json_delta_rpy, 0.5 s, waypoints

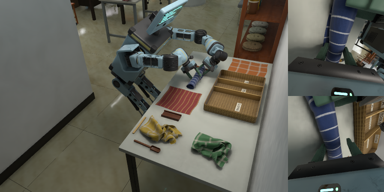R 491 -26 841, 64 0 -77, 77 0 64, 66. L 501 78 836, -64 0 -77, -77 1 64, 47. Base. Camera 907 -1526 1825, -41 69 -60, 88 47 -7

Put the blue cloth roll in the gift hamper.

{"right": {"position": {"x": -0.1, "y": 4.5, "z": -2.0}, "rotation": {"roll": 10.5, "pitch": 2.5, "yaw": 8.2}, "grip": 0.58}, "left": {"position": {"x": -0.2, "y": -0.4, "z": -0.1}, "rotation": {"roll": -0.1, "pitch": -0.5, "yaw": -0.2}, "grip": 0.39}, "base": {"forward": 0.4, "left": -1.0, "turn_left": 0.0}}
